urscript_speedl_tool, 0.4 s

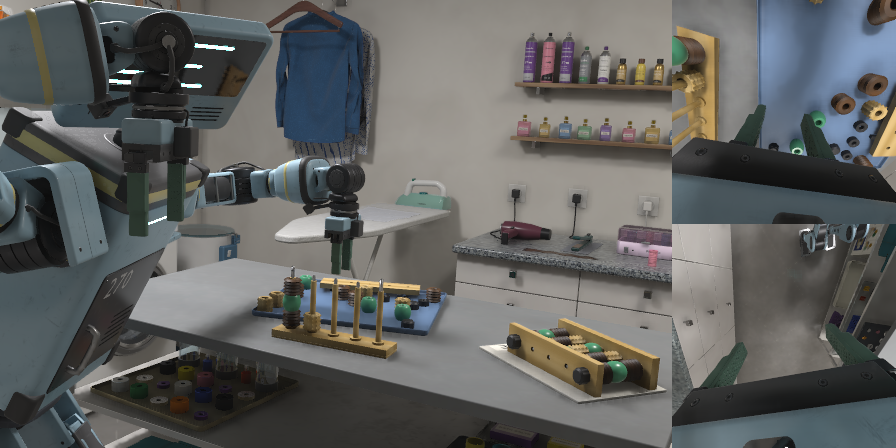R -211 145 911, 0 100 0, 14 0 99, 110. L 28 371 1729, 0 100 -1, 39 1 92, 50. Base. Camera 1338, 1 15 99, 100 -4 0

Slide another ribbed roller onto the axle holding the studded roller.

speedl(in_tool([0.000, 0.000, 0.000, 0.00, 0.00, 0.00]), a=5) # right
rq_move(0) # right
speedl(in_tool([0.013, 0.212, 0.065, -0.01, -0.02, -0.04]), a=5) # left
rq_move(138) # left
set_base([0.000, 0.000, 0.000])
